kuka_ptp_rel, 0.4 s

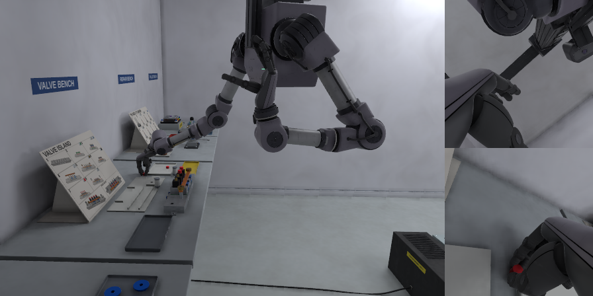R joints 13 21 49 -9 -37 53, 480 -550 16, 0 0 -100, 68 -74 0, 9, tips 15 34 124, 21 57 126, 5 60 125, -11 40 59, -27 38 54. L joints -40 11 137 7 69 5, 244 277 573, 76 -17 62, 61 -13 -78, 96, tips 15 12 123, 26 -105 124, 5 -106 125, -16 -106 122, -40 -102 103. Torso joints 668. Base. Camera 519 1078 545, -27 -93 -24, -96 27 1

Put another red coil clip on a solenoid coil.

R: PTP_REL {A1 -4.48, A2 2.73, A3 14.45, A4 4.65, A5 -10.21, A6 -1.92}
R: GRIP(0.0)
R: SET_little({little_x -0.1, little_y 0.2, little_z -1.1})
L: PTP_REL {A1 0.06, A2 -0.10, A3 -0.03, A4 -0.08, A5 -0.03, A6 0.08}
